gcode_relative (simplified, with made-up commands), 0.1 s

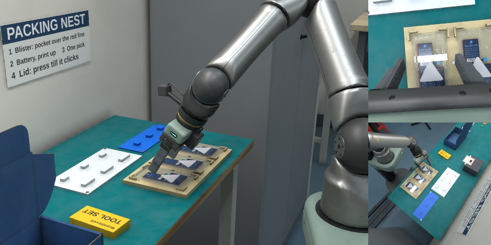R 470 -51 58, 47 -17 -86, -34 -94 0, 82. Camera 319 985 527, 9 -94 -34, -99 -10 1

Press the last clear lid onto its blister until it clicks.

G91 G1 X-5.6 Y1.8 Z17.9 A0.0 B0.0 C0.0 S89.7
